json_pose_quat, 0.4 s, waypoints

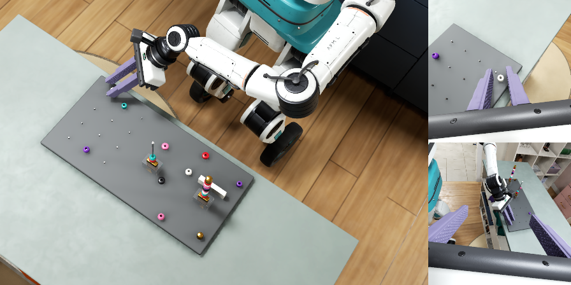R 365 -299 387, 21 80 -57, 98 -18 10, 128. L 534 -114 43, 53 -39 -75, -59 -80 0, 27. Camera 961 460 1344, -35 -20 -91, -69 72 11
{"right": {"position": [0.365, -0.299, 0.387], "rotation": [0.261, -0.666, -0.584, -0.383], "gripper": 0.128}, "left": {"position": [0.534, -0.114, 0.043], "rotation": [0.110, 0.890, -0.293, 0.333], "gripper": 0.027}}

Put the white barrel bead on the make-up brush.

{"left": {"position": [0.534, -0.114, 0.032]}}
